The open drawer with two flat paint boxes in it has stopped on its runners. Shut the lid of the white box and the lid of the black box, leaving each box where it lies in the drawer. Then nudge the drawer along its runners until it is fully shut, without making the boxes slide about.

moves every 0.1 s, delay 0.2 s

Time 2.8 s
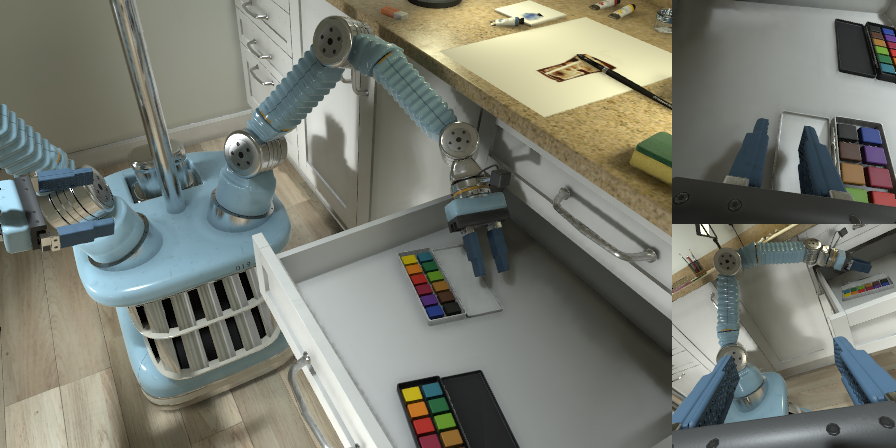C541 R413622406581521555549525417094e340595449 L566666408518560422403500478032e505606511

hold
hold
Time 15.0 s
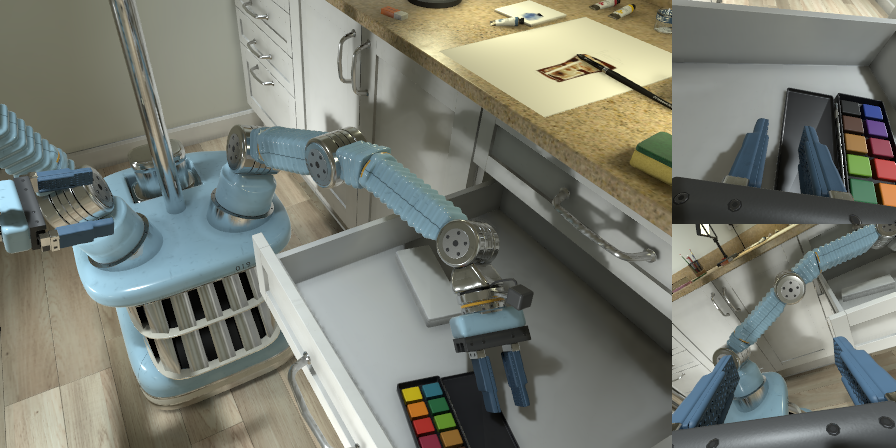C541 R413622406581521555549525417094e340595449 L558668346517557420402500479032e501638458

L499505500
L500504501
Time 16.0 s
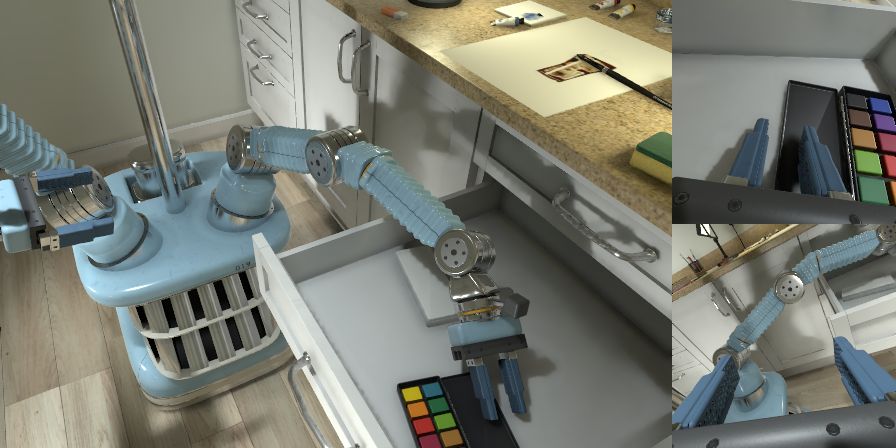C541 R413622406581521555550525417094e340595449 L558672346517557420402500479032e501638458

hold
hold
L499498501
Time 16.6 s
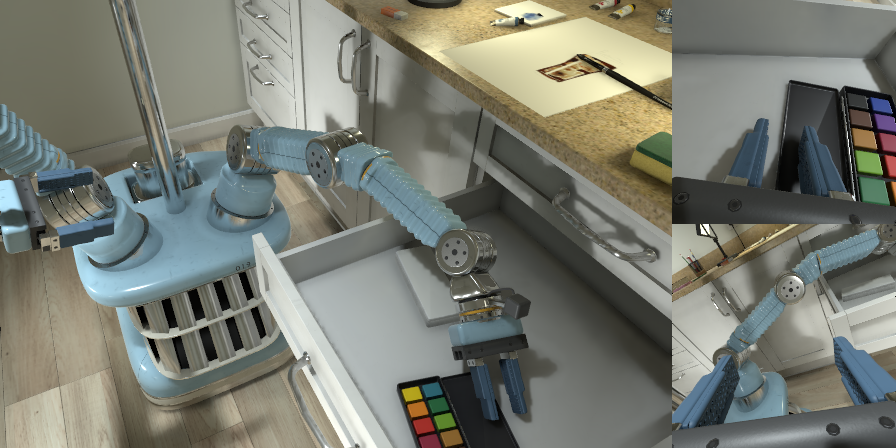C541 R413622406581521555550525417094e340595449 L558672346517557420402500479032e501638458

hold
hold
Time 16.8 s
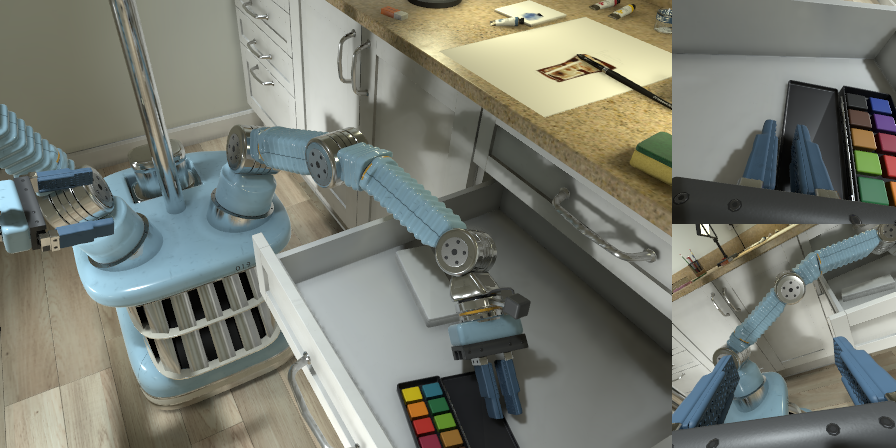C541 R413622406581521555550525417094e340595449 L558672346517557420402500479011e501638458

hold
L500497501500500499500
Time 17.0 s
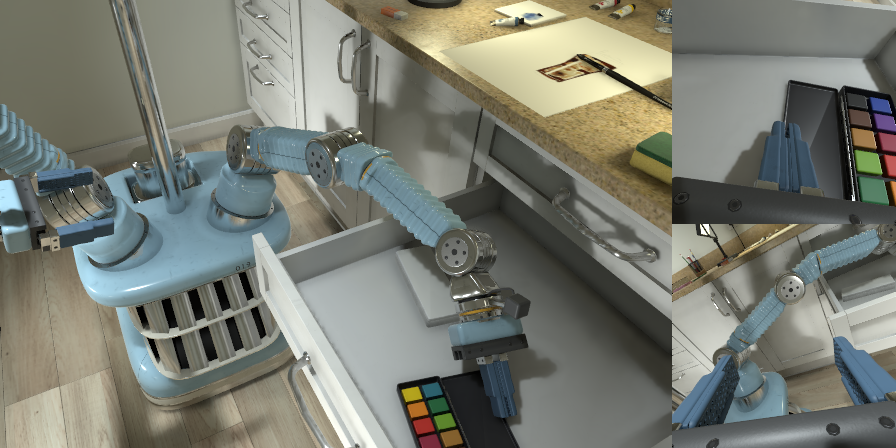C541 R413622406581521555550525417094e340595449 L558672346517557420402500479002e501638458

L499494501502500492500
L498489501503500485500
L497486500504500481500
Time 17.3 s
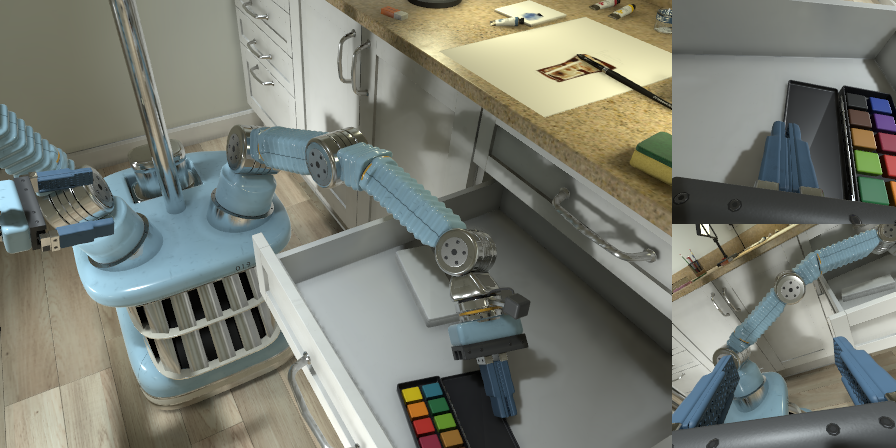C541 R413622406581521555550525417094e340595449 L558671346518557420402501479002e501638458

L497486500505500480500
L496487500505500480500
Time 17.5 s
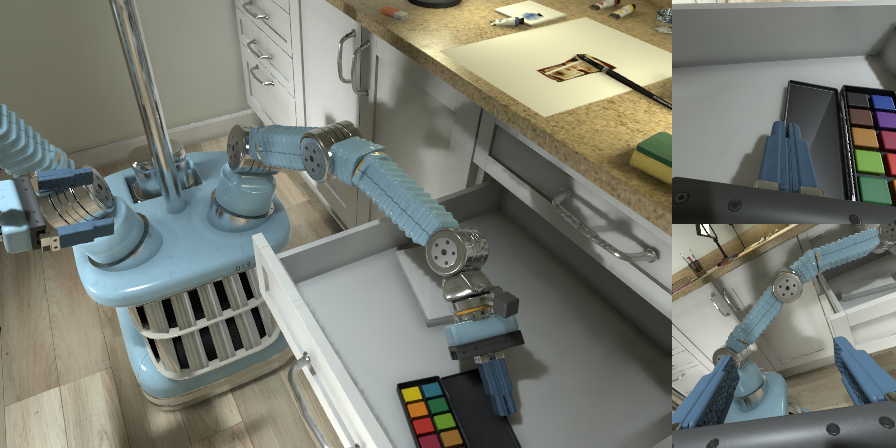C541 R413622406581521555550525417094e340595449 L558669346525557421403514479002e498635458

L495487500504500480500
L494488500504500480500
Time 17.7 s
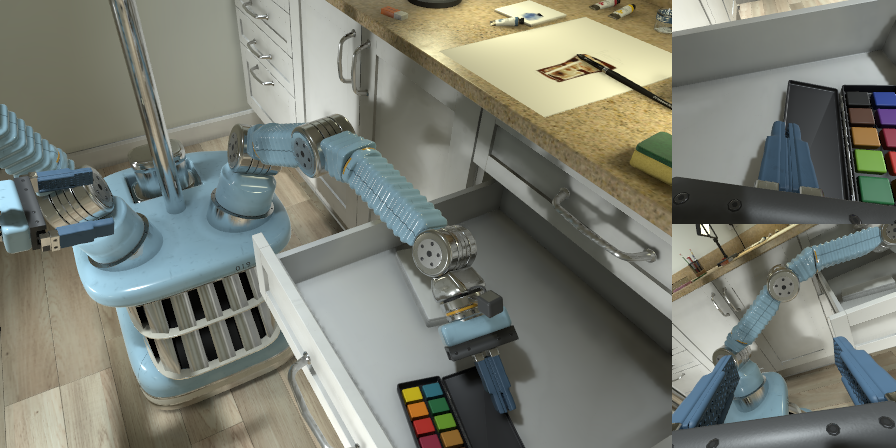C541 R413622406581521555550525417094e340595449 L557667345533555423406529480002e494631457

L493489499505500480500
L493490499505500480500
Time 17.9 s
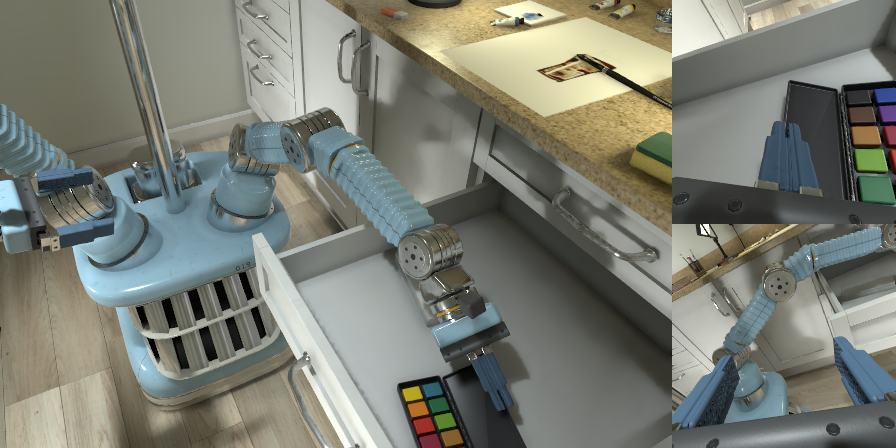C541 R413622406581521555550525417094e340595449 L556665345540552425411542481002e490628457

L493490499505500481500
L492491499504500481500
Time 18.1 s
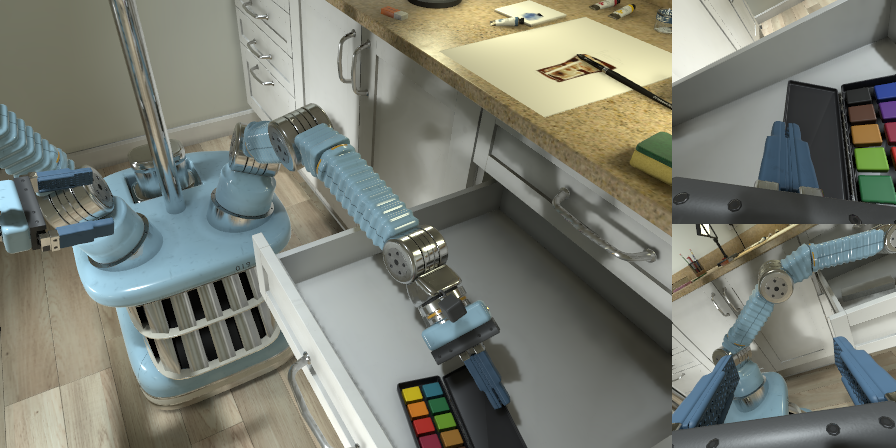C541 R413622406581521555550525417094e340595449 L555663345548548426418555483002e485626456

L492491499504500482500
L494494499503499488500
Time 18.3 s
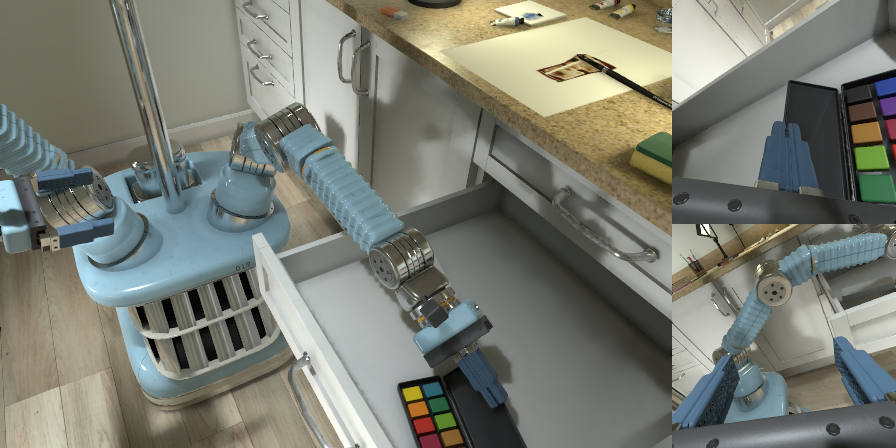C541 R413622406581521555550525417094e340595449 L553661345554543428427566485002e479625454

hold
L500498501500500499500
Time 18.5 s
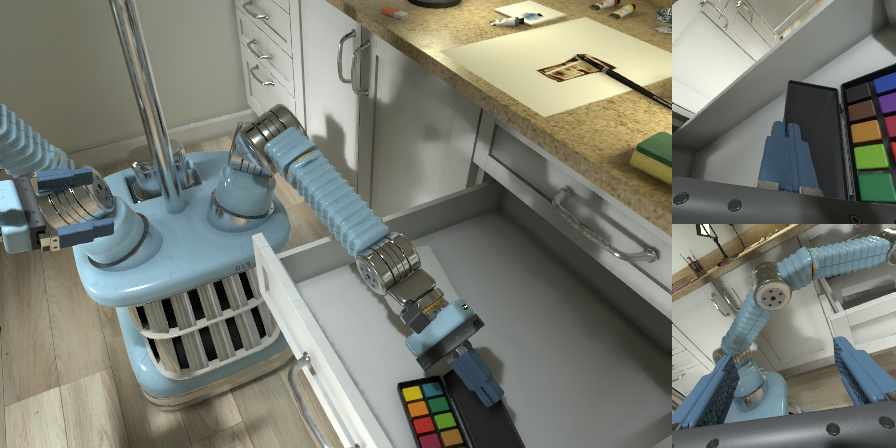C541 R413622406581521555550525417094e340595449 L552660344559538428436575487002e473625452

hold
L500499501
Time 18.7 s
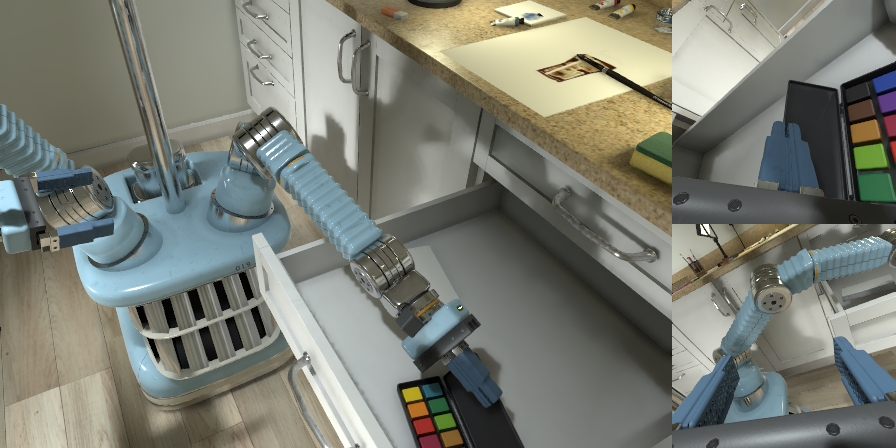C541 R413622406581521555550525417094e340595449 L551659344560537429437577487002e470625451

L500499501500500500530
hold
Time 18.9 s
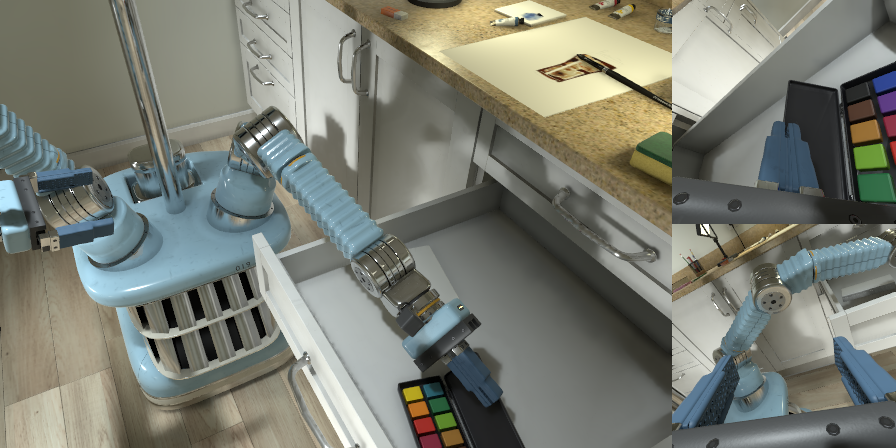C541 R413622406581521555550525417094e340595449 L551659344560537429437577487002e471625451

hold
hold
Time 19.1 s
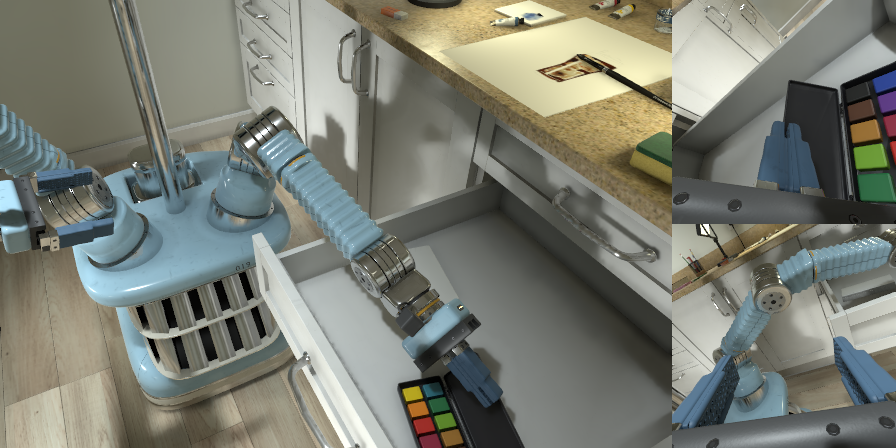C541 R413622406581521555550525417094e340595449 L551659344560537429437577487010e470625451

hold
hold
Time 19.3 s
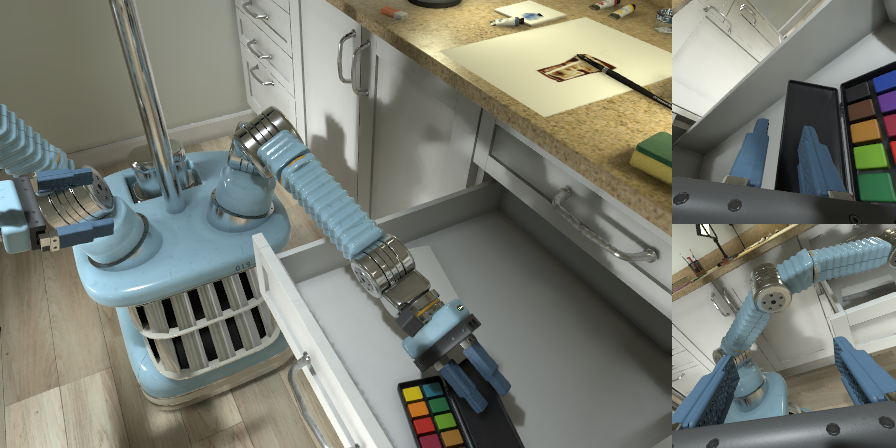C541 R413622406581521555550525417094e340595449 L551659344560537429437577487032e470625451

L500499501499500502500
L499501500498500508500
L499502500496500515500
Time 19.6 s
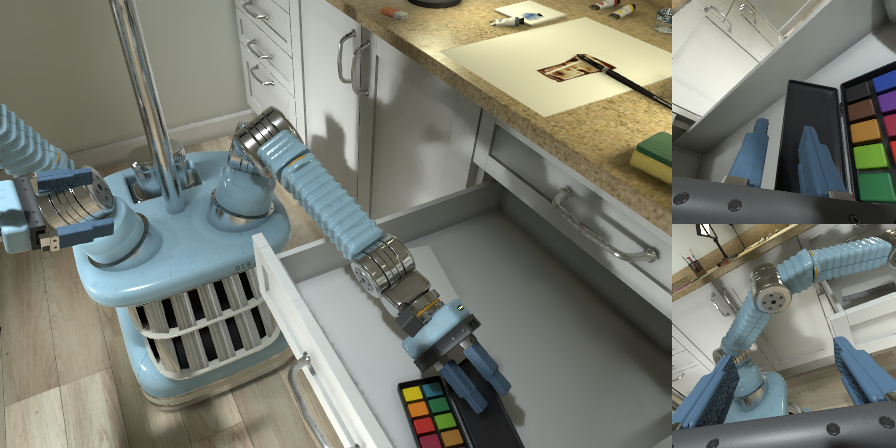C541 R413622406581521555550525417094e340595449 L551659344560537429437577487032e470625451

L500501500495500519500
L502500500495500520500
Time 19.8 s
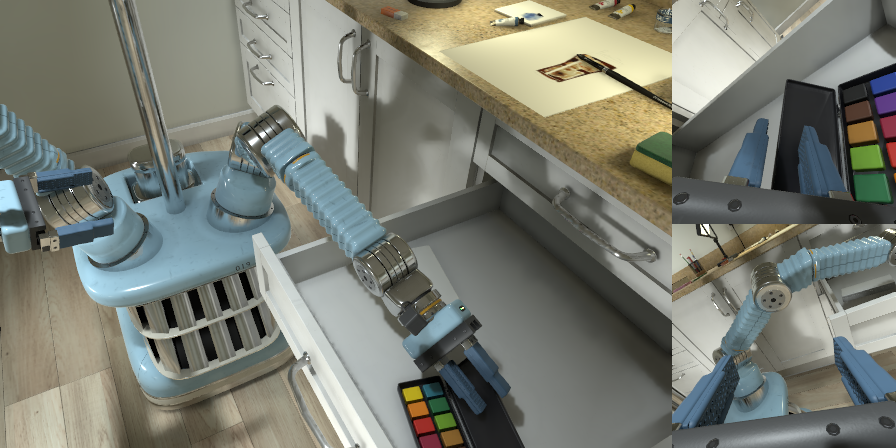C541 R413622406581521555550525417094e340595449 L551660344557540428432572486032e472625452

L502500500496500520500
L502501501496501521500
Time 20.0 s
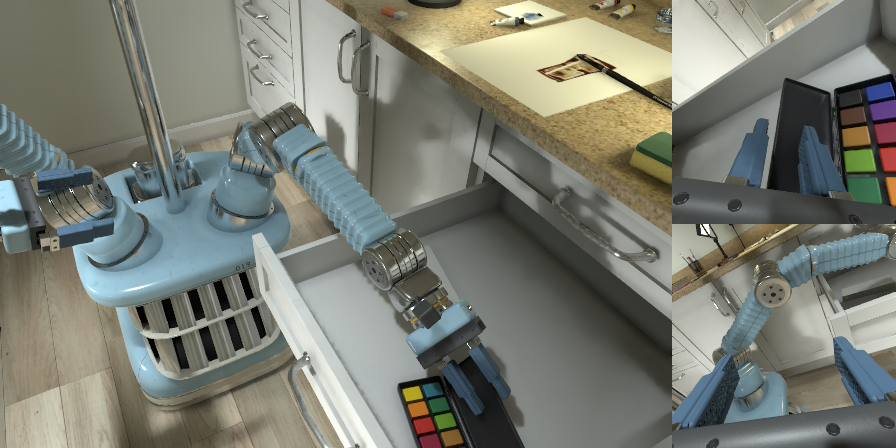C541 R413622406581521555550525417094e340595449 L551661344551545427423561483032e477624453

L502501501495501521500
L502502501495500520500
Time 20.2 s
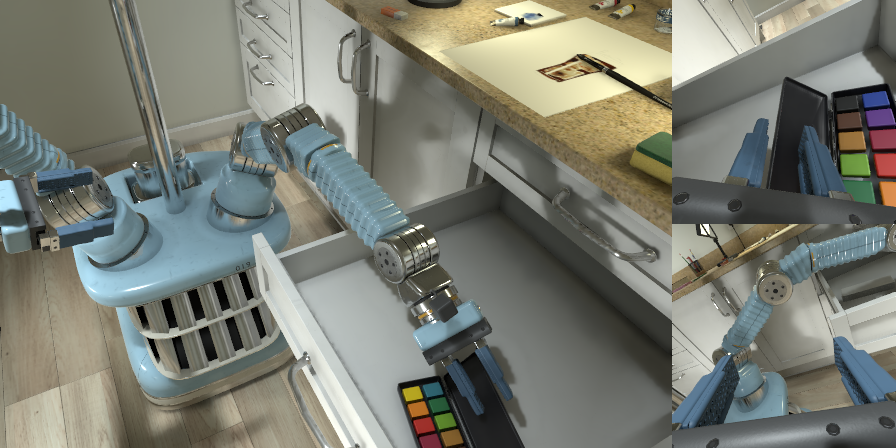C541 R413622406581521555549525417094e340595449 L552661344545550426415549482032e482625455

L501503500495500520500
L500504499495500520500
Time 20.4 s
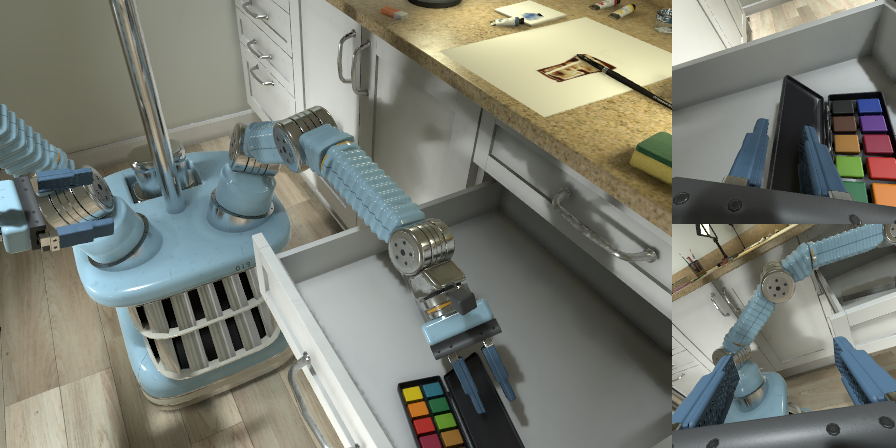C541 R413622406581521555549525417094e340595449 L552662344537554424408535481032e487627456

L500502500495501520500
L498500500495501520500
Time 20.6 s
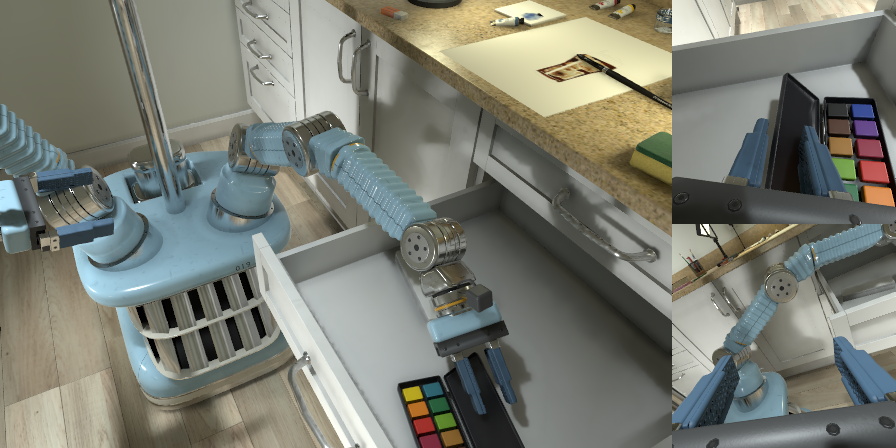C541 R413622406581521555549525417094e340595449 L553663344529556422404521479032e491630456

L496496500495500520500
L493492499496500519500
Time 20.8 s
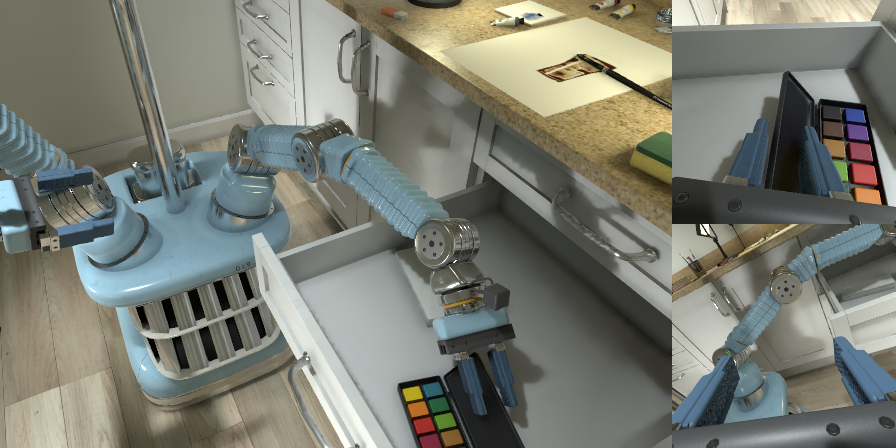C541 R413622406581521555549525417094e340595449 L552664343520557421402506479032e495633456

L492488499497500513500
L491487499
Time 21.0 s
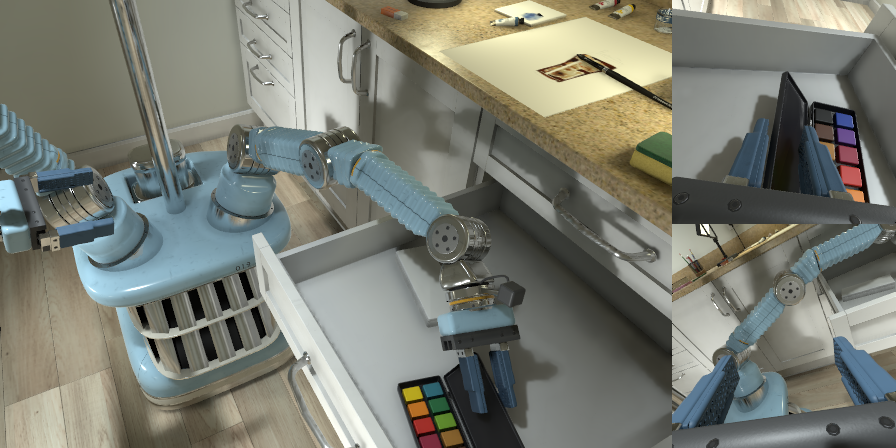C541 R413622406581521555549525417094e340595449 L551663343512557419403491479032e498637456

L489485498
L487485498
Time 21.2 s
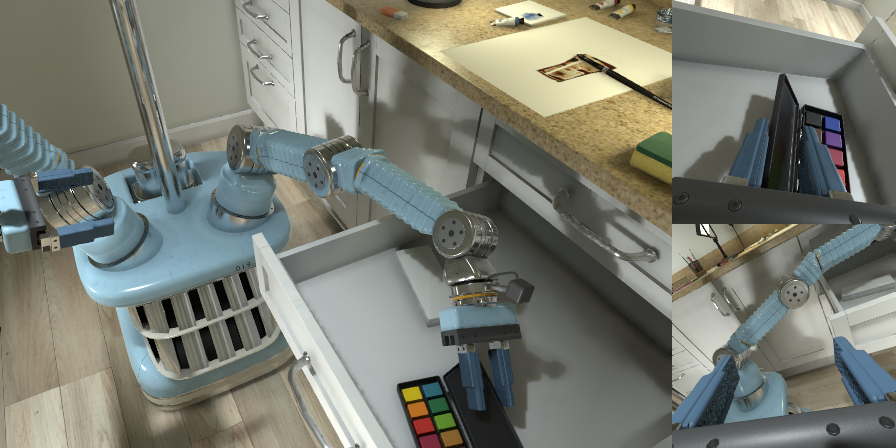C541 R413622406581521555549525417094e340595449 L550661343508557418404483479032e500641455

L487487499
L486489499
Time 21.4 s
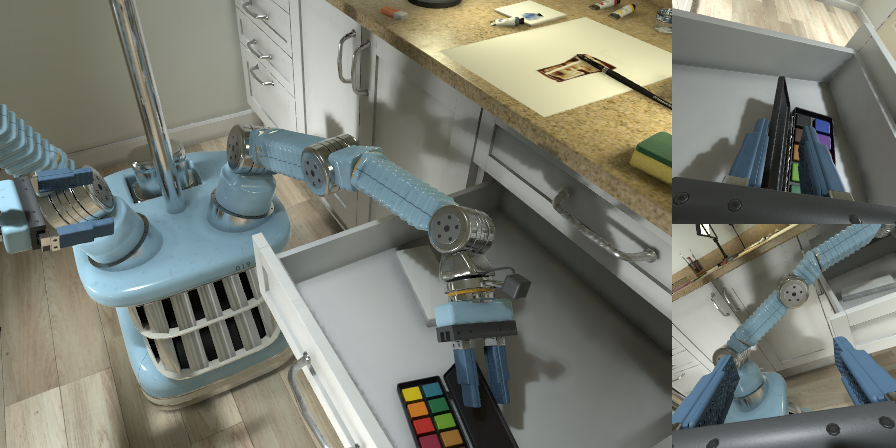C541 R413622406581521555550525417094e340595449 L548658342508557418404483479032e499640455

L485493498
L483495497
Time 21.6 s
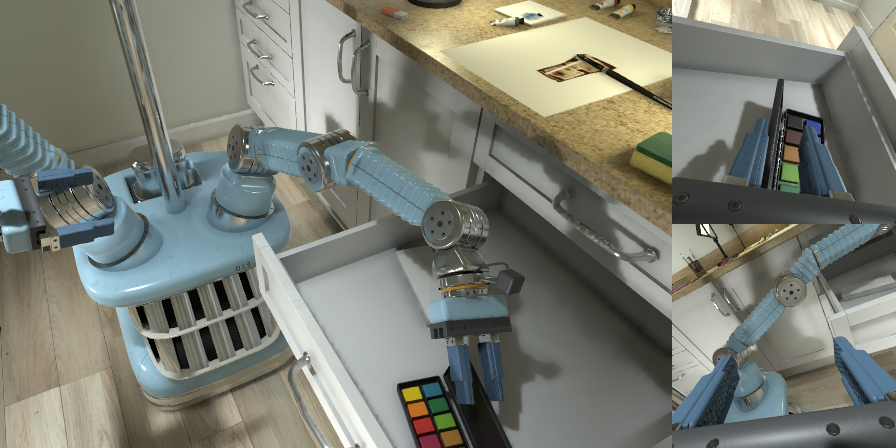C541 R413622406581521555550525417094e340595449 L545656342508557418404483479032e497638455

L482498497
L480501497
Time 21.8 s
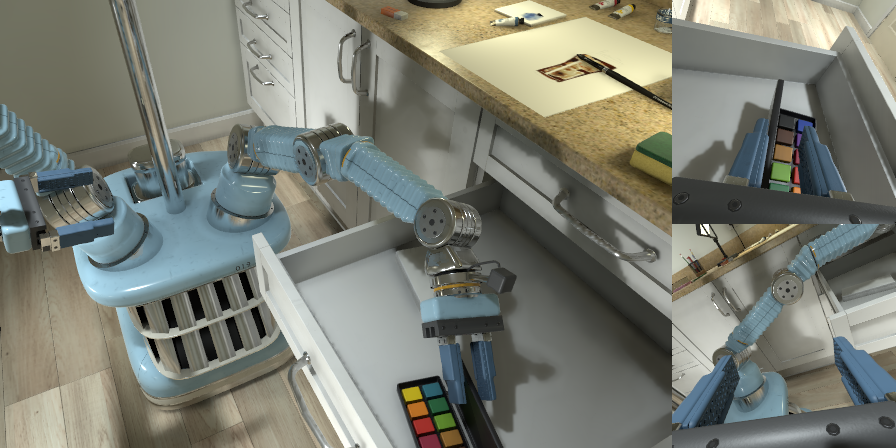C541 R413622406581521555550525417094e340595449 L542655341508557418404483479032e495635456

L479506497
L479508497
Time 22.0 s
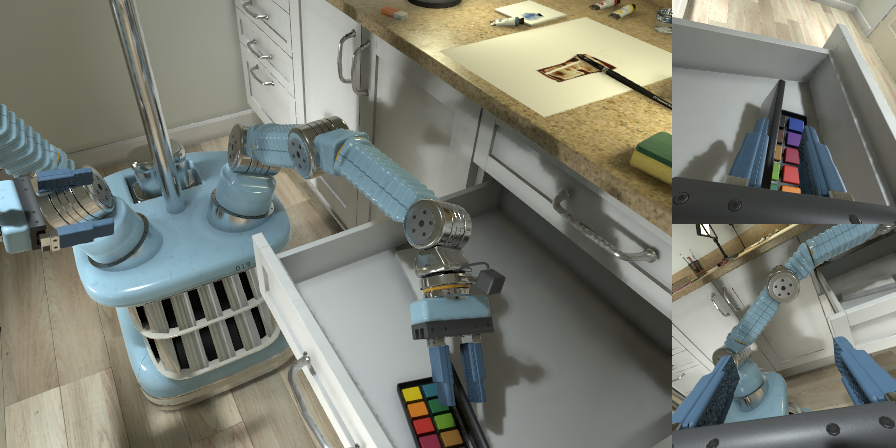C541 R413622406581521555550525417094e340595449 L538655340508556418404483479032e493632456

L481512497
L484514497500500501500
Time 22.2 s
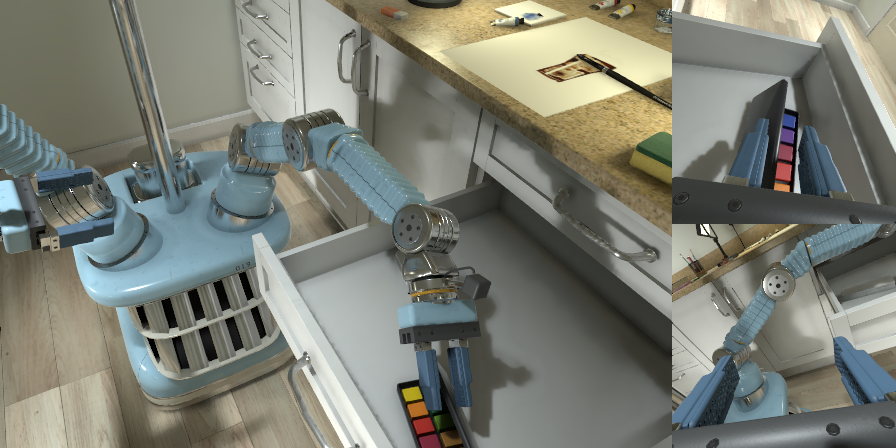C541 R413622406581521555550525417094e340595449 L534656339508556418404483479032e490628457

L488514498
L492513499
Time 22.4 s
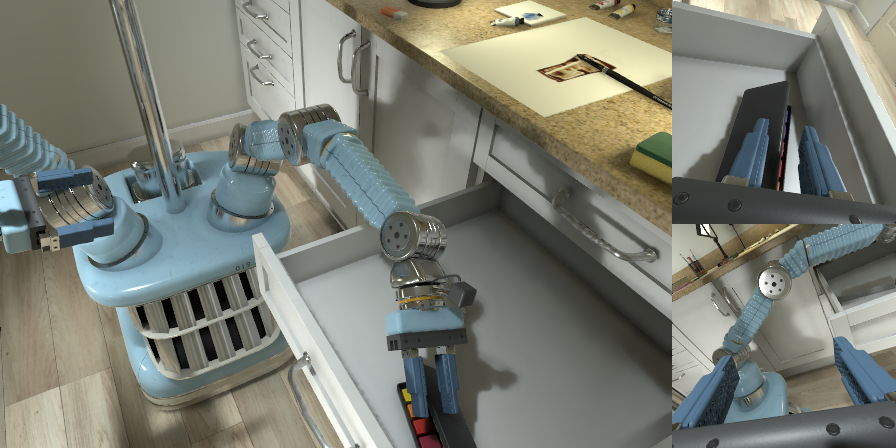C541 R413622406581521555550525417094e340595449 L530659339508556418404483479032e488626458

L495509500
L496506500
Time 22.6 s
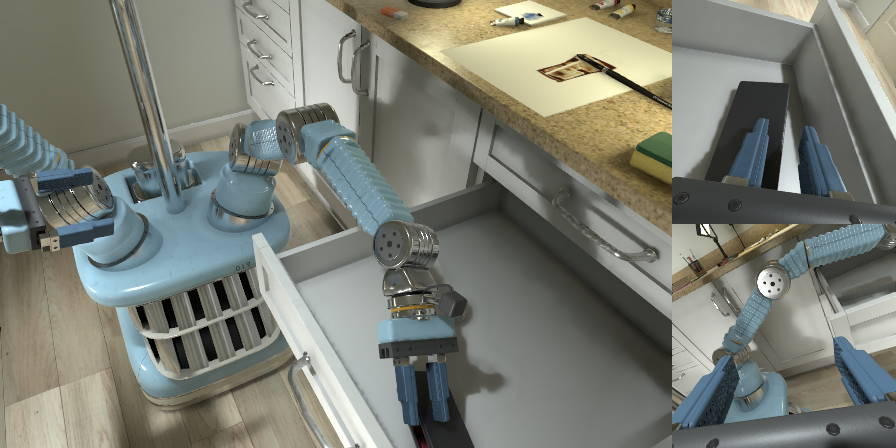C541 R413622406581521555550525417094e340595449 L528662338507557418404482479032e488625458

L497504501
L498502501
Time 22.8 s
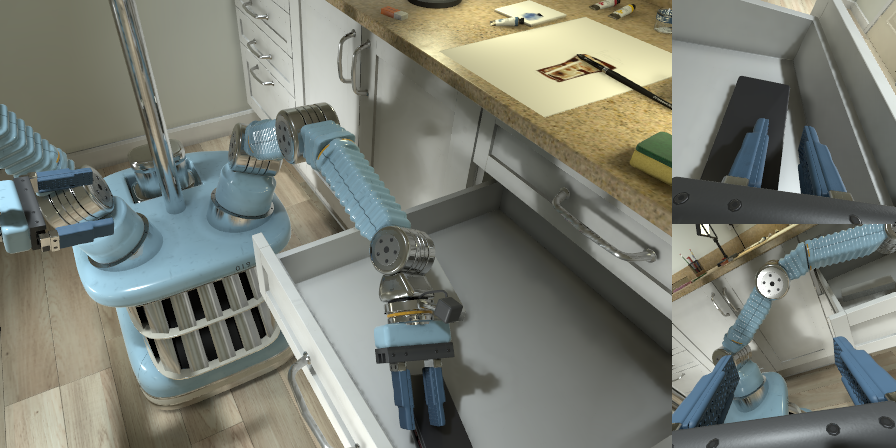C541 R413622406581521555550525417094e340595449 L527665338507557418404482479032e487625458

L500501501
hold
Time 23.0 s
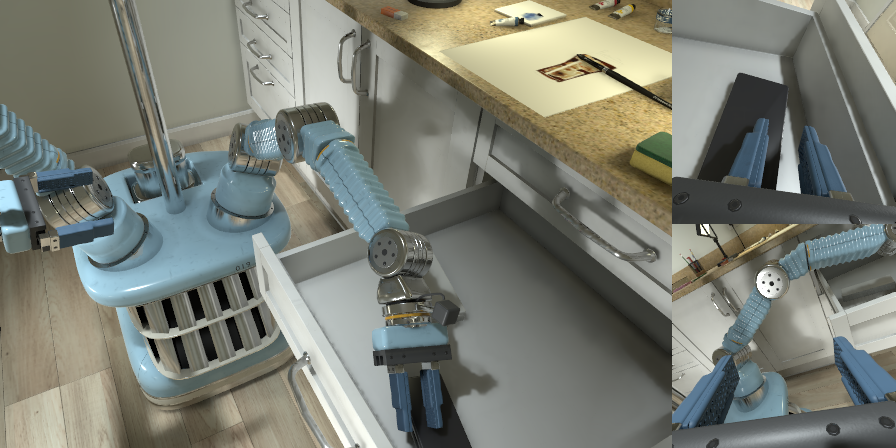C541 R413622406581521555550525417094e340595449 L526666338507557418404482479032e487625458

L500499501
hold
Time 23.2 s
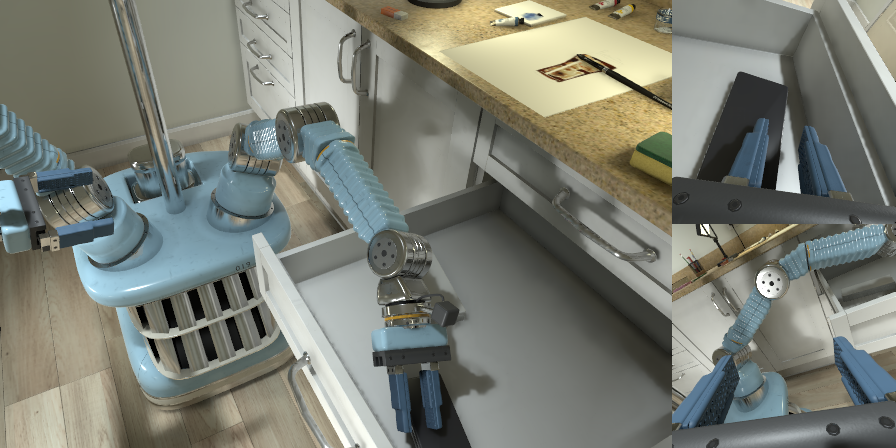C541 R413622406581521555550525417094e340595449 L526666338507557418404482479032e487625458

L499497501500500500497
L497488501501500499500
L495476502502500497491
L491462504504500492500
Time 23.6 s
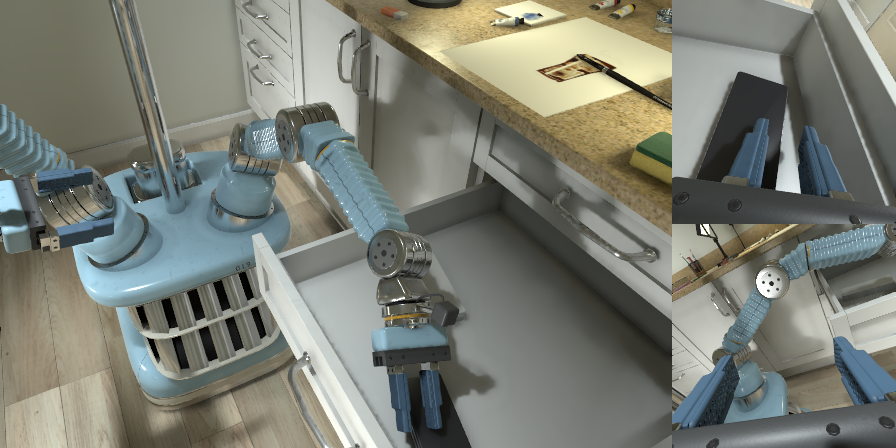C541 R413622406581521555550525417094e340595449 L526666338507557418404483479029e487625458

L487455506507499488494
L477455507510499484500
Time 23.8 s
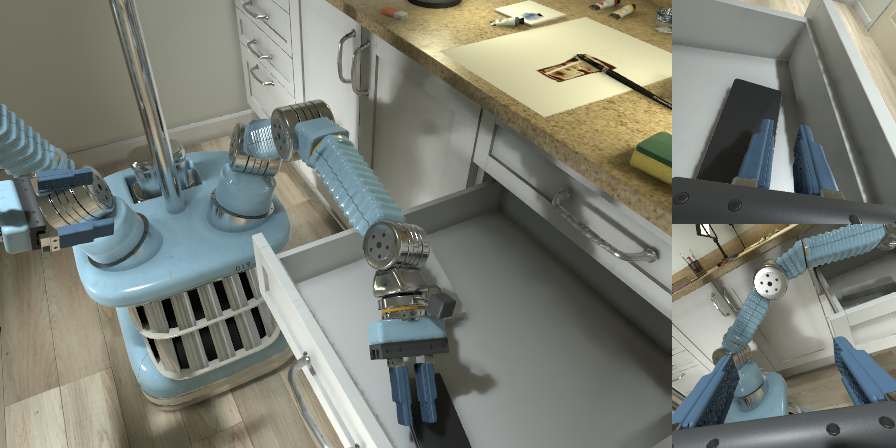C541 R413622406581521555550525417094e340595449 L525660338509558419403486479023e485624458

L468462509511498483493
L458473512511498483500
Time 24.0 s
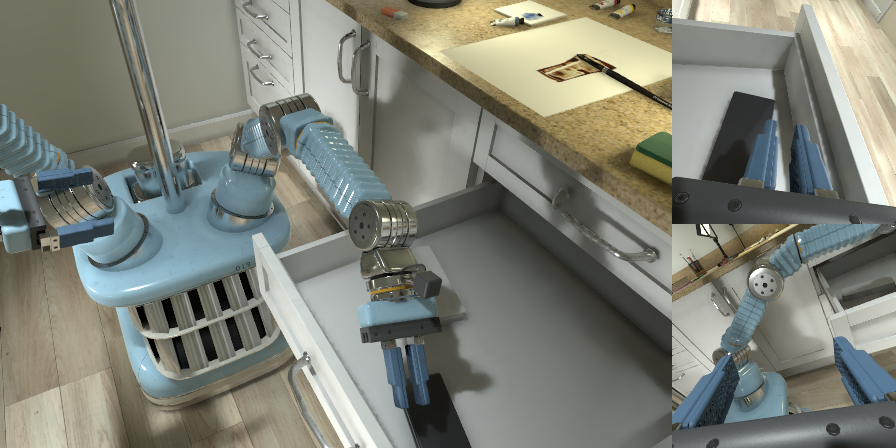C541 R413622406581521555550525417094e340595449 L522651339515561422402496478017e480621458

L451485514511498483497
L449494514511499483500
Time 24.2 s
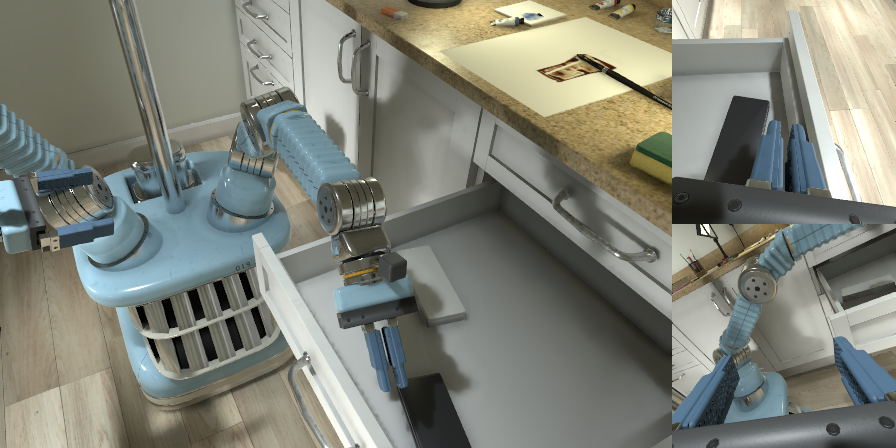C541 R413622406581521555550525417094e340595449 L515644341524564427403510478010e473618457

L448498514511499482495e437496501
L448501515511498482500e430505499
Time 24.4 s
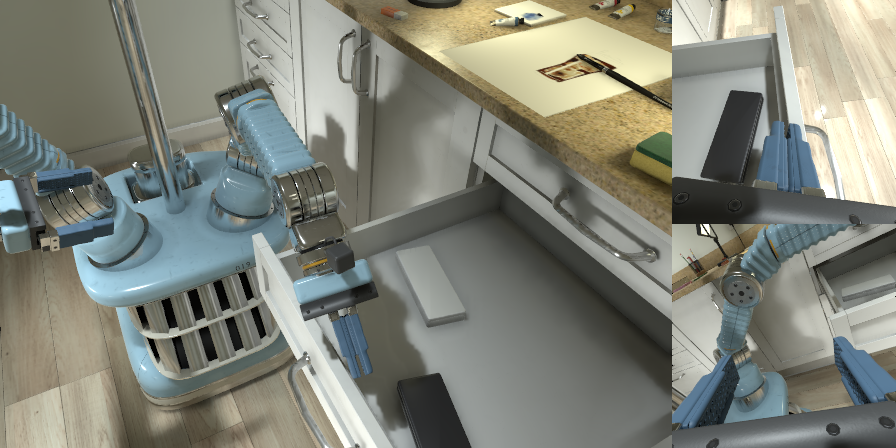C541 R413622406581521555550525417094e340595449 L504642344532566432405523478004e462614459

L449504515511498483500e431514498
L460513514510498484500e440520497
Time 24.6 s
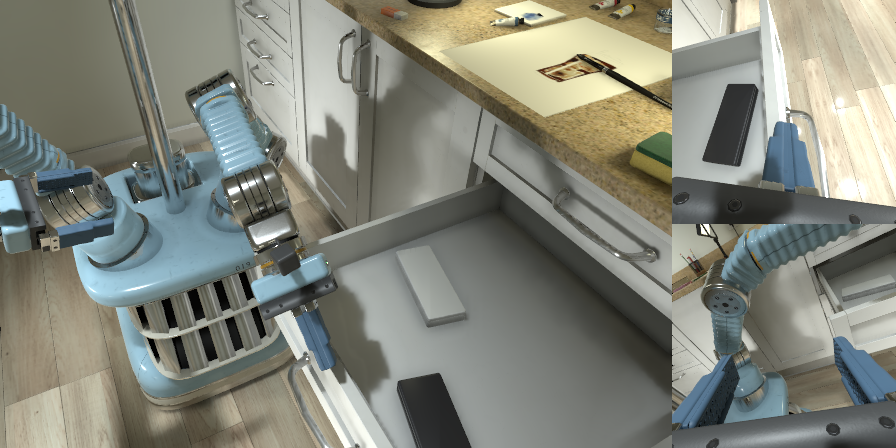C541 R413622406581521555550525417094e340595449 L494642347541566437409537480000e450612460

L473523511510499485500e450525495
L492529510508499488500e462526493
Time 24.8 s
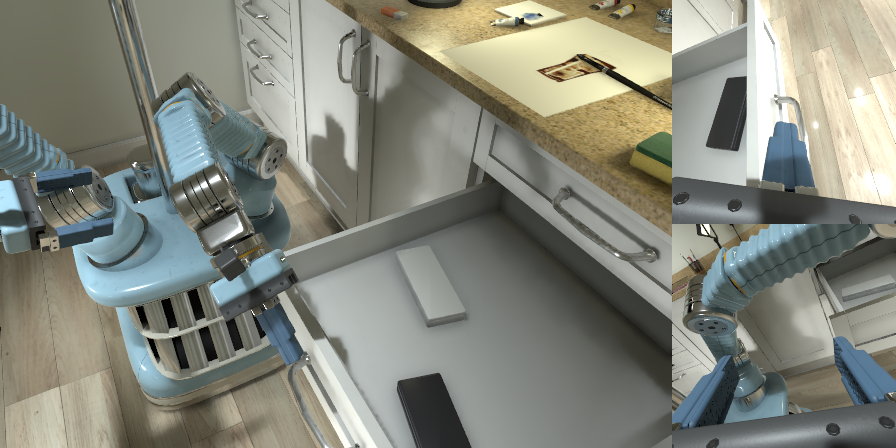C541 R413622406581521555550525417094e340595449 L484643350549565442414548482000e436614460

L507526510506499491500e475522492
L517518511503499495500e488512496
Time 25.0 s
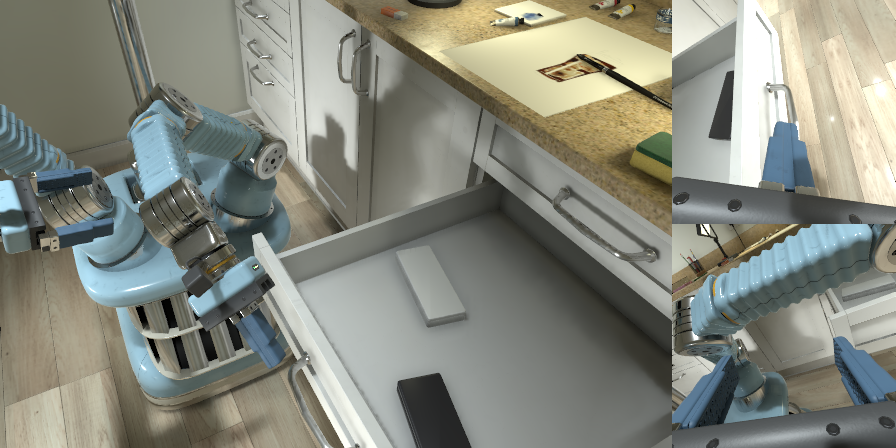C541 R413622406581521555550525417094e340595449 L479649352556563447420558485000e425618460

L518509511e498501500
L516503509e503496501
